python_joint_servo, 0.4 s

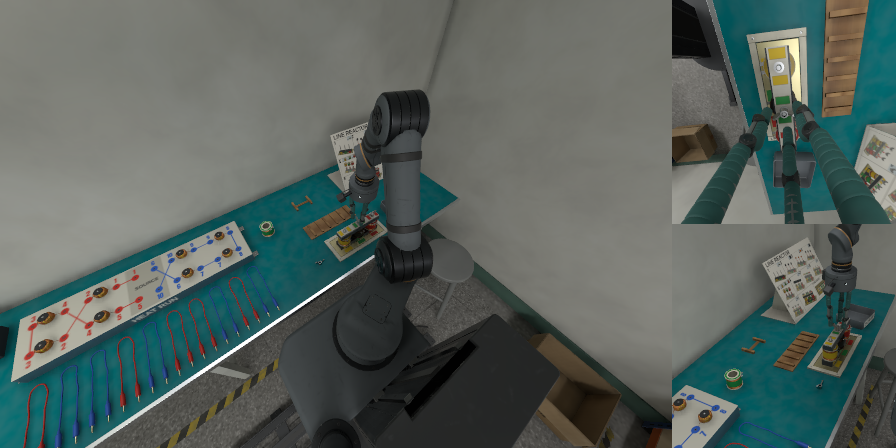R joints 67 -43 29 121 -9 35 20, 412 -280 136, 1 -1 -100, 81 59 1, 38. Torso joints 801. Camera 0 126 827, 50 -35 -79, -58 -82 0
arm.servo_j([1.175, -0.742, 0.499, 2.107, -0.157, 0.604, 0.350])
arm.gripper.move(0.038)
torso.move(0.801)

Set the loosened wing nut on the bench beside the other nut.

arm.servo_j([1.177, -0.743, 0.540, 2.114, -0.139, 0.553, 0.359])
